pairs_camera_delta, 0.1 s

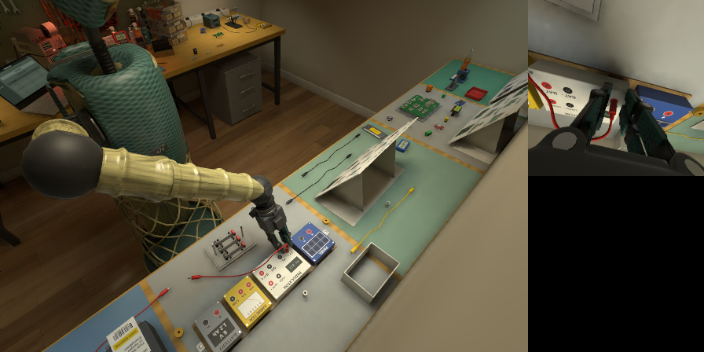R 62 229 921, 34 82 46, 74 -54 40, 24. Base. Camera 893, -3 -68 -73

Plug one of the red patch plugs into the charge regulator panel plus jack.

position x=-2 y=-3 z=-1 rotation rx=+0.0 ry=-0.4 rz=+0.1 grip=+1
